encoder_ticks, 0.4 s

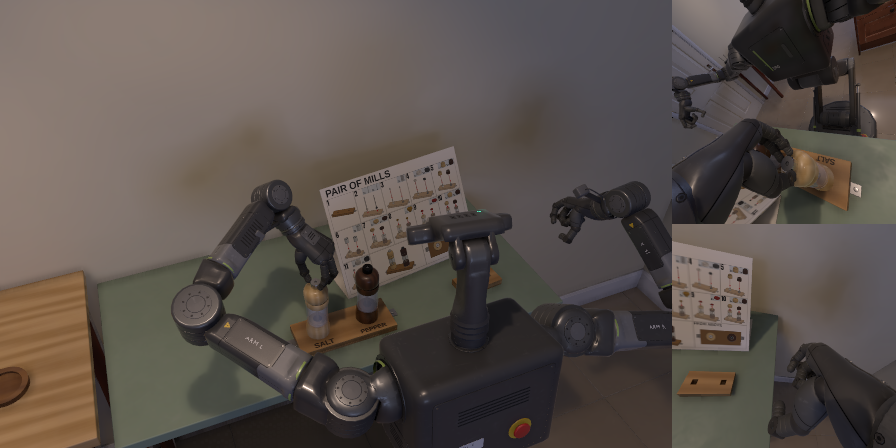R joints 146 110 -105 115 -89 81 -147, 371 -472 175, 12 38 -92, 95 -30 0, 29, tips 16 17 107, 16 77 107, 6 43 74, -10 40 66, -21 40 59. L joints 110 42 -84 90 137 -100 -79, 418 156 194, 0 0 -100, 73 69 0, 19, tips 14 -29 124, 25 -63 126, 5 -62 125, -10 -43 56, -22 -41 51. Torso joints 200. Base. Camera -531 452 1164, 73 -27 -63, -36 -93 -2
3705,3295,853,3359,1034,2973,380,29,16,17,107,16,77,107,6,43,74,-10,40,66,-21,40,59,3304,2527,1094,3071,3610,915,1151,19,14,-29,124,25,-63,126,5,-62,125,-10,-43,56,-22,-41,51,200,0,0,2048

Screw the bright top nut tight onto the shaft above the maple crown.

3706,3295,855,3360,1034,2975,381,29,16,16,107,16,77,107,6,43,73,-10,40,66,-21,40,59,3333,2608,1068,3154,3585,1065,1349,30,15,-24,124,24,-69,126,5,-70,126,-10,-41,61,-21,-40,56,199,0,0,2048
